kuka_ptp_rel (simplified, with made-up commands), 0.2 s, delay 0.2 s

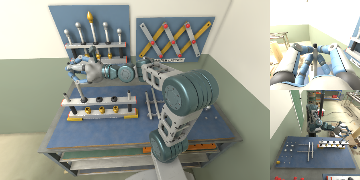R joints -6 -14 -8 124 -55 -11 114, 501 410 378, 27 96 -9, 66 -25 -71, 21, tips 0 -19 156, 20 0 157, 0 21 156, -18 0 156. Torso joints 586. Base. Head -4 43. Camera 23 158 683, 73 -5 -68, -6 -100 0

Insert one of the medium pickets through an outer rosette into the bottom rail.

PTP_REL {A1 0.18, A2 -0.23, A3 0.47, A4 1.33, A5 -0.24, A6 -1.04, A7 -1.49}
GRIP(5.7)
SET_thumb({thumb_x 0.0, thumb_y -1.0, thumb_z 0.1})
